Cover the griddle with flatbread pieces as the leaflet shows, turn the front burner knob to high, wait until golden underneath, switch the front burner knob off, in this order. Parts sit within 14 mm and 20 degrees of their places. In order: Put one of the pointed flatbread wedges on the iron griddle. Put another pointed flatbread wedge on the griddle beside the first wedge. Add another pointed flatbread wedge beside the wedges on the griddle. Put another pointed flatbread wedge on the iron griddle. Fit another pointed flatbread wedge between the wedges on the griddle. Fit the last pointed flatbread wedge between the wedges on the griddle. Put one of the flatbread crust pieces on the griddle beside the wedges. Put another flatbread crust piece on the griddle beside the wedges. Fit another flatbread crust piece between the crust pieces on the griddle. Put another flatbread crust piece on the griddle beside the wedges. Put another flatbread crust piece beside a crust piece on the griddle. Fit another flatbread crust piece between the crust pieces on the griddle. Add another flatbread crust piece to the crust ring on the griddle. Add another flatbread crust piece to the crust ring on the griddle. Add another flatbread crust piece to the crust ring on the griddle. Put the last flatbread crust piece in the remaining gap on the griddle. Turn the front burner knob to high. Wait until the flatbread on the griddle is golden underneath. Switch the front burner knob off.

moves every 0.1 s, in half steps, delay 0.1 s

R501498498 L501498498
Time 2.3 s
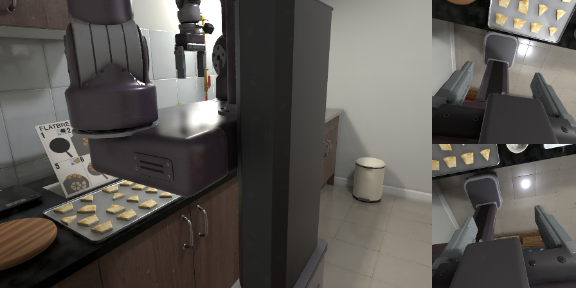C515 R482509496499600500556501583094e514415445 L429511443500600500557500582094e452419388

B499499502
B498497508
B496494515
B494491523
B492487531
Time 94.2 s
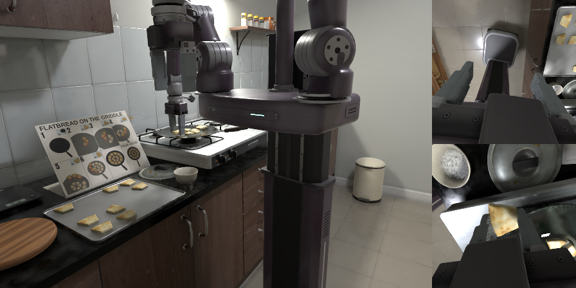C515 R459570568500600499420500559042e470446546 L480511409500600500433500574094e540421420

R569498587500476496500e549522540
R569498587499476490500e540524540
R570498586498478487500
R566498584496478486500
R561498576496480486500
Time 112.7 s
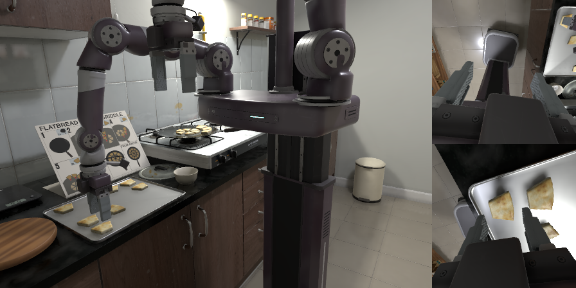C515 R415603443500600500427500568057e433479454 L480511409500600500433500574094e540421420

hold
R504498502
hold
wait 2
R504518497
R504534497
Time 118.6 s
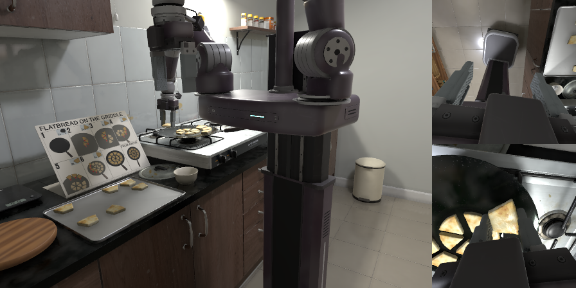C515 R440571609491600502405491531042e467465560 L480511409500600500433500574094e540420419

R510498558
R504498530
R502498508
hold
hold
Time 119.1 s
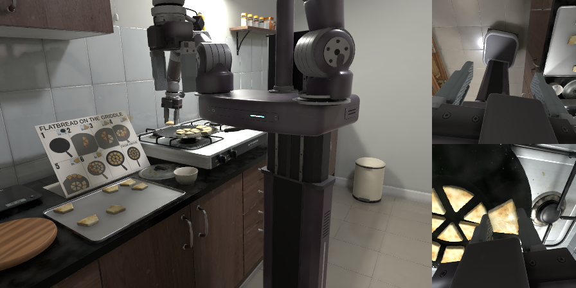C515 R441571619488599504405487530042e471473565 L480511409500600500433500574094e540420419

hold
hold
R498498499
R497498496
hold
hold
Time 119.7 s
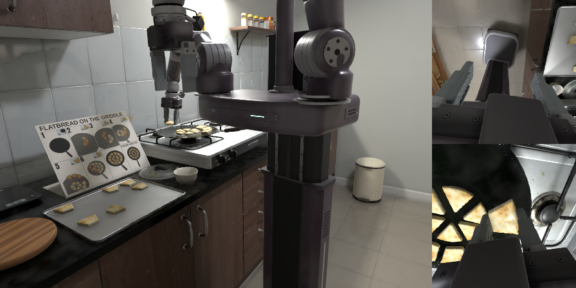C515 R441571619488599504405487530042e471473565 L480511409500600500433500574094e540420419

hold
R497512501
R494526503
R492530502
R495524502
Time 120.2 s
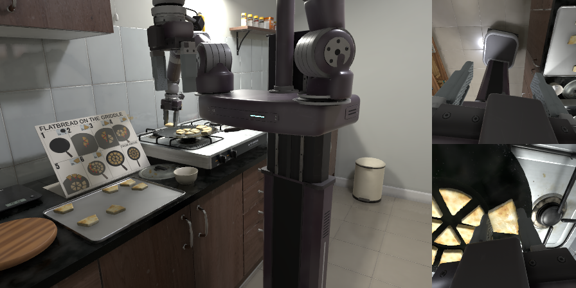C515 R440574619488599504405487530042e470476565 L480511409500600500433500574094e540420419

R497516501
R498512499
R499506497
R501504498500500500510
R501500498500500500507
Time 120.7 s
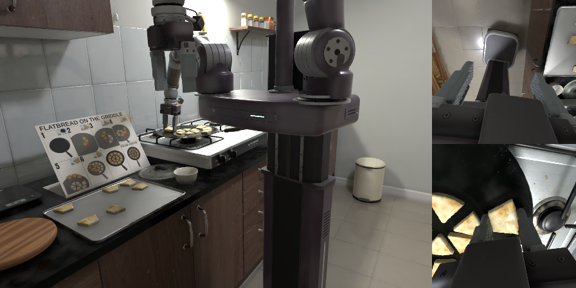C515 R439579620488599504405487530042e469481566 L480511409500600500433500574094e540420419

hold
hold
R502494496
R502474496
R503456490500502500500
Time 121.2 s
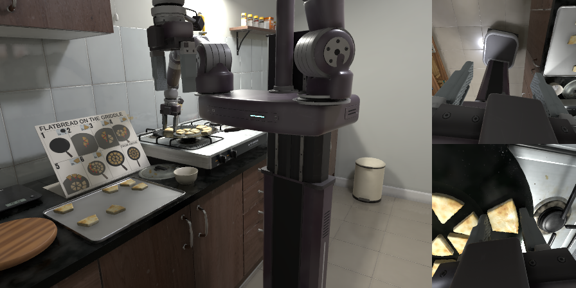C515 R439579620488599504405487530049e469481566 L480511409500600500433500574094e540420419

R496452461498504495500
R488462430497504489500
R482478408496504486500
R479492397493506487510
R478500395494506490500
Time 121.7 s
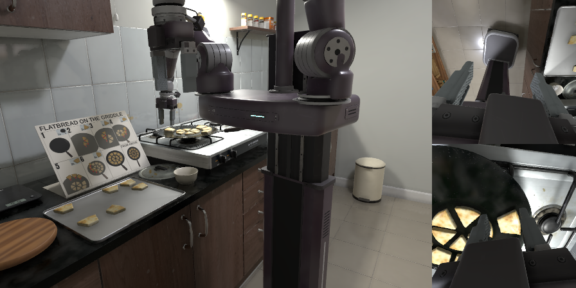C515 R437570607494600503406493533049e466466559 L480511409500600500432500574094e540420419

R476500394497504494500
R474500393497504496500
R475500395498506499500
R475504395498506499500
R473508394498504499500
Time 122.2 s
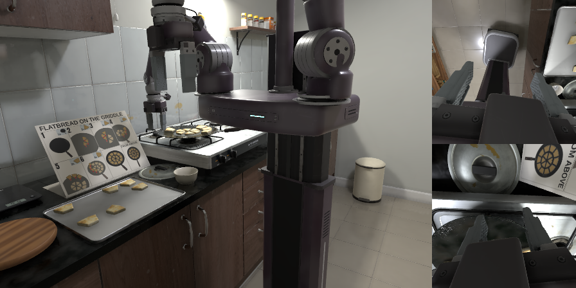C515 R430570579499600501408499538059e457455547 L480511409500600500433500574094e540420420

R475512395498504499500
R476516398497506501500
R476522398497506501500
R477526396497506501500
R477528396499506502500
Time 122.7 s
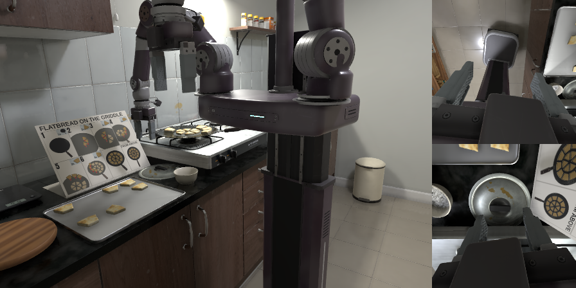C515 R424574552500600500410500543059e448453533 L480511409500600500433500574094e540420420

R476528398499504502500
R476528398499504502500
R477530401499506502500
R478530399498506499500
R479530397498506499500
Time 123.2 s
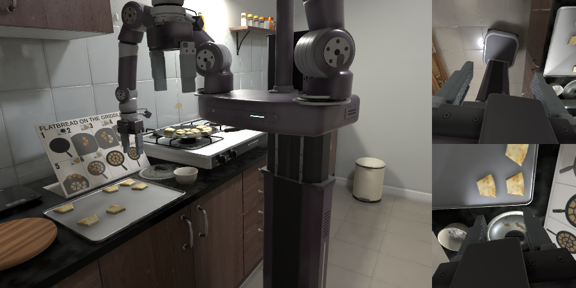C515 R417582525500600501412499548059e437457517 L480511409500600500433500574094e540420420

R476528398499504502500
R477530396499504502500
R478530399497506501500
R479530397497506501500
R478528399499506502500
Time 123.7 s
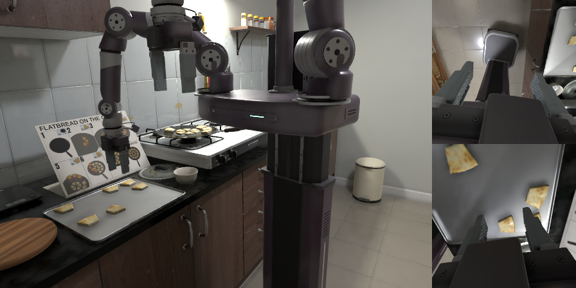C515 R411590497501600501415500552059e430465497 L480511409500600500433500574094e540420420

R478528399499506502500
R479528400
R479528400497504501500
R479528404497506501500
R482524413
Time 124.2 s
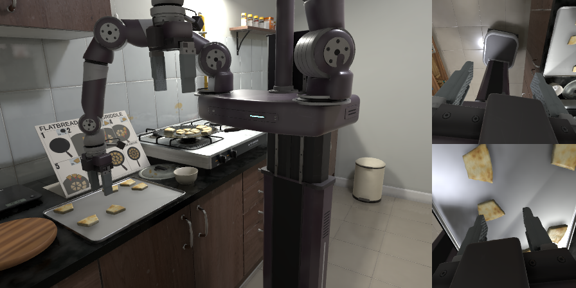C515 R405599471501600501417500556059e428475476 L480511409500600500433500574094e540420420

R485520428499502502500
R488514446
R496506470
R501500489
hold
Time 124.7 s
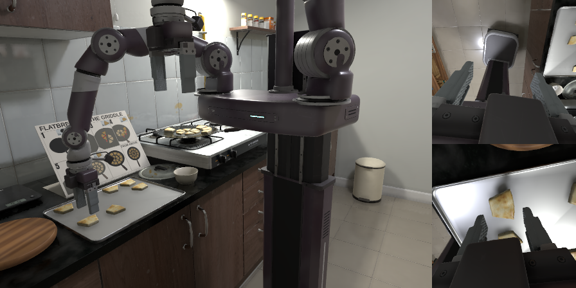C515 R401604454500600501419500558059e429483465 L480511409500600500433500574094e540420420

hold
hold
hold
hold
R504498502
hold
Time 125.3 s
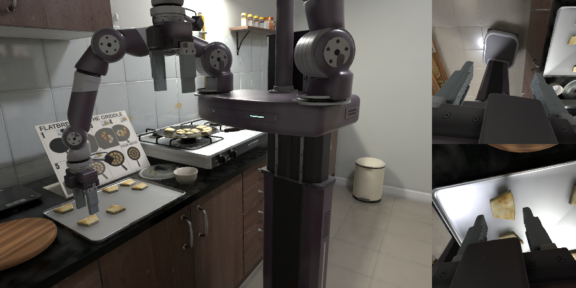C515 R401604454500600500419500558059e429483465 L480511409500600500433500574094e540420420

hold
hold
R504514497500502500500
R502532496
R502534496499504502500
R501528498
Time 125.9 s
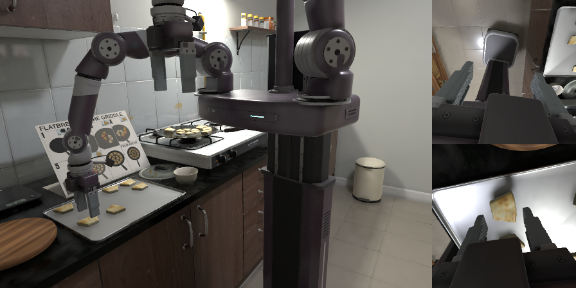C515 R401607454500600500419500559059e429486465 L480511409500600500433500574094e540420420

R501520498
R503514499
R503508499
R503504499
hold
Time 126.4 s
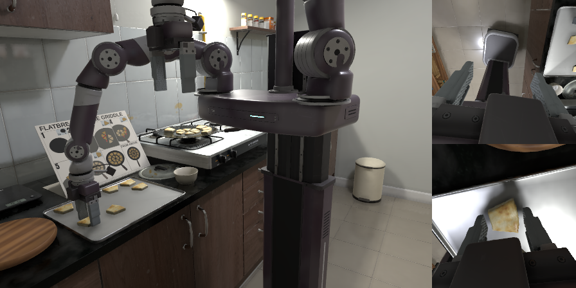C515 R401613453500600500420500560059e428492465 L480511409500600500433500574094e540420420

hold
R502498501500500500481
hold
hold
R503498499500500500495
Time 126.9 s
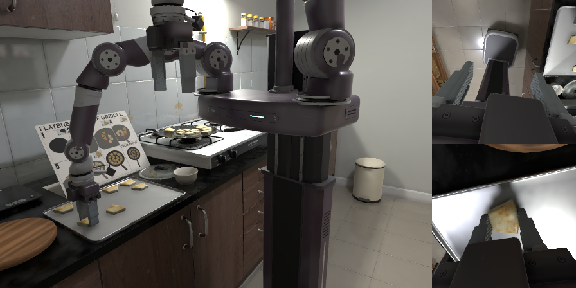C515 R401614453500600500420500560043e428492465 L480511409500600500433500574094e540420420

hold
hold
R504474502
R505448507500502500500
R516438534500508500500
R526442564500512500500
